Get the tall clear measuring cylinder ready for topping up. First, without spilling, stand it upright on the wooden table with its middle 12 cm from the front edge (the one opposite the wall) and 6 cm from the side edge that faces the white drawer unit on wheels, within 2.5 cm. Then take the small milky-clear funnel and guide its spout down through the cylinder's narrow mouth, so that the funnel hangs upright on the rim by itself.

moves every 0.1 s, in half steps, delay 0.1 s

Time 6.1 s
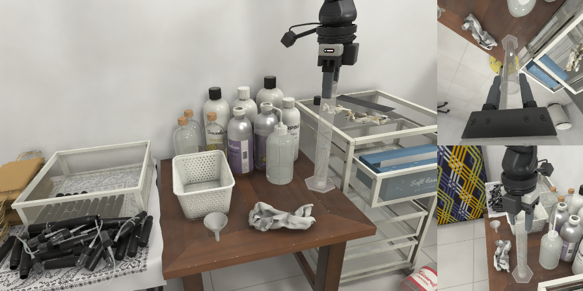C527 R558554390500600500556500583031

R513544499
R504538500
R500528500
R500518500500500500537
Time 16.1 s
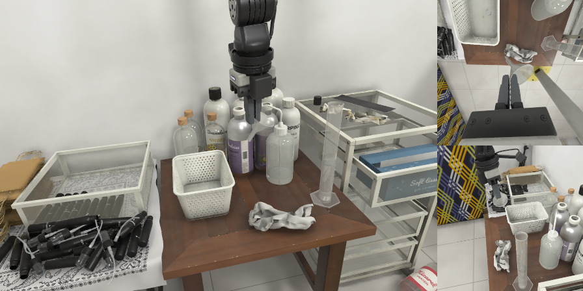C527 R516557373502599514593493535002

R527478513497500488500
R527478513497500488500
R527478513499500487500
R529476514499500487500
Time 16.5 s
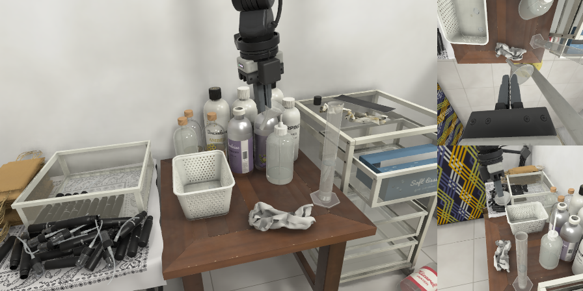C527 R522552376510599512592486535002

R540474519496500484500
R547472520495500481500
R551472521496498480500
R566474526495498476500
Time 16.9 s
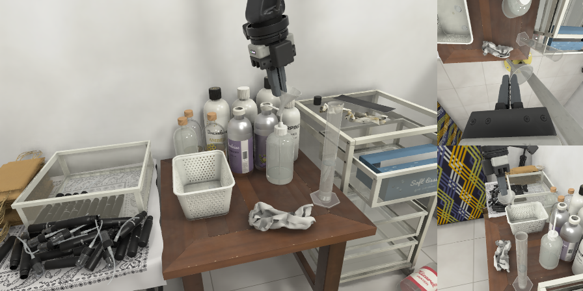C527 R530547380522597510590476536002

R588476532495500470500
R594484532493500466500
R586492527494500468500
R566498519494500474500
